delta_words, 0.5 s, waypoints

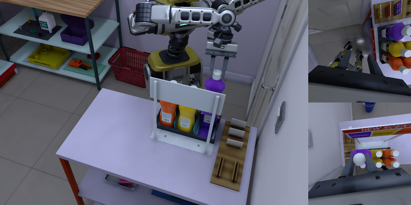R 240 725 863, -7 93 -36, -98 1 20, 33. L 298 814 1130, 10 99 -9, -68 0 -73, 50. Base. Camera 1103, 0 72 70, 100 0 0

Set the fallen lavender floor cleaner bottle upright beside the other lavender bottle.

R right 1 down 111 away 5 tipleft 1 close 9 L right 0 B500500500
